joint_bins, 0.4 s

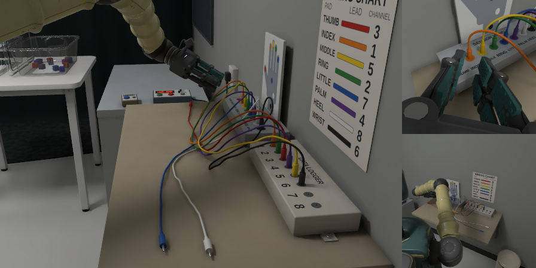R joints 110 -11 44 63 -104 -92 -34, 955 56 902, 51 -74 -43, -85 -40 -33, 23. Torso joints 525. Base. Camera 242 -920 1219, 52 76 -38, 83 -56 0

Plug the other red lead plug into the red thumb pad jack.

125 138 154 121 151 131 146 53 127 128 128 128
